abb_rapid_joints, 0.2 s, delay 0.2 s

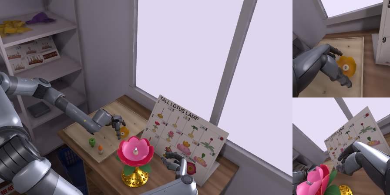R joints 20 36 11 65 108 -76 -2, 604 -316 186, -10 96 -24, 99 10 0, 12, tips 17 32 123, 25 61 124, 6 61 124, -13 40 67. L joints 48 32 -79 86 15 -74 131, 617 63 45, 19 -23 -95, -71 -70 3, 63, tips 17 8 123, 28 -100 125, 6 -44 75, -13 -40 66. Torso joints 760. Base. Camera 66 -761 1034, 53 60 -60, 77 -64 5
T_ROB_R: MoveAbsJ [19.7,36.4,10.6,65.3,107.9,-75.9,-1.7], vmax, fine, tool0;
T_ROB_R: g_MoveTo 12.1;
T_ROB_R: Set_thumb [16.6,32.3,123.1];
T_ROB_R: Set_index [24.8,61.3,124.4];
T_ROB_R: Set_middle [5.6,60.7,124.5];
T_ROB_R: Set_ring [-13.1,40.4,66.7];
T_ROB_L: MoveAbsJ [47.9,32.2,-79.4,86.2,15.5,-74.0,131.3], vmax, fine, tool0;
T_ROB_L: g_MoveTo 63.4;
T_ROB_L: Set_thumb [16.6,7.8,123.4];
T_ROB_L: Set_index [28.5,-100.3,125.4];
T_ROB_L: Set_middle [5.6,-44.0,74.7];
T_ROB_L: Set_ring [-13.1,-40.4,66.1];
Set_torso [760.3];
Set_base [0.0,0.0,0.0];

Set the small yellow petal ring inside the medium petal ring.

T_ROB_R: Set_thumb [16.5,32.1,123.1];
T_ROB_R: Set_index [24.3,60.8,124.8];
T_ROB_R: Set_middle [5.6,60.9,124.6];
T_ROB_R: Set_ring [-13.1,40.4,66.0];
T_ROB_L: MoveAbsJ [47.3,31.3,-79.8,84.3,14.6,-72.7,131.8], vmax, fine, tool0;
T_ROB_L: g_MoveTo 63.3;
T_ROB_L: Set_thumb [16.7,7.0,123.7];
T_ROB_L: Set_index [28.8,-100.3,125.6];
T_ROB_L: Set_middle [5.6,-44.1,74.0];
T_ROB_L: Set_ring [-13.2,-40.4,66.2];
Set_base [-0.1,0.0,0.0];
